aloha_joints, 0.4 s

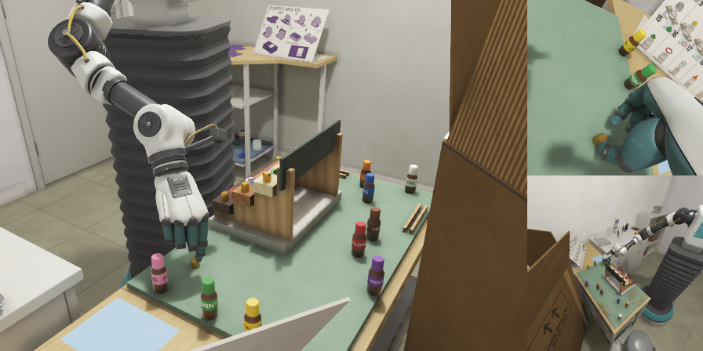R joints -8 47 71 22 -41 49, 350 -640 53, 0 0 -100, 69 -73 0, 12, tips 15 28 125, 15 66 126, 6 43 74, -10 40 66, -21 39 59. Torso joints 450. Base. Camera 663 -1230 513, -27 86 -43, 95 30 0
[-0.139, 0.825, 1.245, 0.380, -0.715, 0.863, 0.12, 0.015, 0.028, 0.125, 0.015, 0.066, 0.126, 0.006, 0.043, 0.074, -0.010, 0.040, 0.066, -0.021, 0.039, 0.059, 0.450, 0.000, 0.000, 0.000]

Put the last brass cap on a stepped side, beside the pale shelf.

[-0.135, 0.811, 1.225, 0.370, -0.699, 0.855, 0.12, 0.015, 0.028, 0.125, 0.015, 0.065, 0.126, 0.006, 0.043, 0.074, -0.010, 0.041, 0.065, -0.021, 0.039, 0.059, 0.450, 0.000, 0.000, 0.000]
